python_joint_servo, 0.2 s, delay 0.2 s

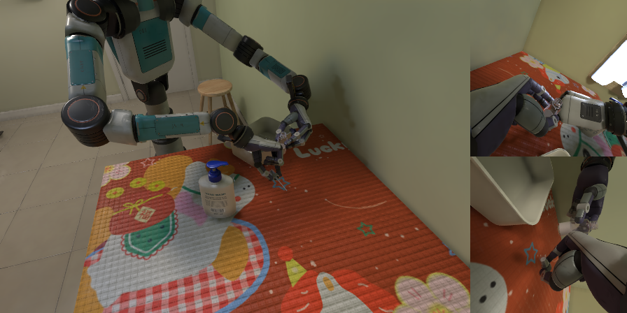R joints 56 44 -70 92 32 -41 -7, 640 -175 803, 48 -31 -82, 56 83 2, 0, tips 15 34 121, 15 64 122, 7 31 72, -8 28 66, -17 31 57. L joints 58 16 -60 56 116 -40 5, 632 -95 872, -34 -86 -39, -94 34 6, 21, tips 15 -29 121, 23 -65 123, 6 -66 122, -8 -29 64, -17 -31 56. Torso joints 379. Camera 834 -674 1319, -42 64 -64, 86 51 -6
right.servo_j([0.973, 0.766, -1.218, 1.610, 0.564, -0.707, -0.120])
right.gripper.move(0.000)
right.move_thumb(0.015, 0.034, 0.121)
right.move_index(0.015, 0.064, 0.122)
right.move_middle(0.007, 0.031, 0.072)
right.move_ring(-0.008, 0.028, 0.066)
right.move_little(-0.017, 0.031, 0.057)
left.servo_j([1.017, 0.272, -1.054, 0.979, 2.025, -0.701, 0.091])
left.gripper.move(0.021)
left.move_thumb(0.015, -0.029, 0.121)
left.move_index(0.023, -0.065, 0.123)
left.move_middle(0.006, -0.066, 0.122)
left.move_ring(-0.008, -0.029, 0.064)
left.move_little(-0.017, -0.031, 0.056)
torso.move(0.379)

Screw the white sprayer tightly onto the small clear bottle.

right.servo_j([1.036, 0.775, -1.156, 1.601, 0.859, -0.771, -0.079])
right.move_thumb(0.016, 0.046, 0.117)
right.move_index(0.017, 0.052, 0.120)
right.move_middle(0.007, 0.032, 0.070)
right.move_ring(-0.009, 0.029, 0.064)
right.move_little(-0.016, 0.031, 0.058)
left.gripper.move(0.006)
left.move_thumb(0.019, -0.055, 0.110)
left.move_index(0.021, -0.050, 0.118)
left.move_middle(0.005, -0.053, 0.117)
left.move_ring(-0.008, -0.029, 0.063)
left.move_little(-0.016, -0.031, 0.057)
